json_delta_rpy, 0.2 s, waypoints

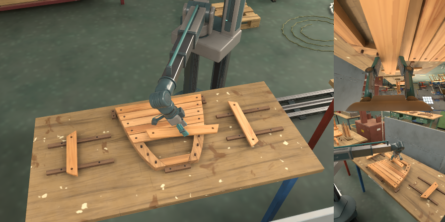R 711 352 102, -32 36 -88, -74 -67 0, 45. Base. Camera 1467 807 1156, -55 -41 -73, -59 81 0

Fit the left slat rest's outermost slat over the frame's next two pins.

{"arm": {"position": {"x": 42.0, "y": -32.2, "z": -15.2}, "rotation": {"roll": 0.0, "pitch": 0.0, "yaw": 6.7}, "grip": 0.37}}
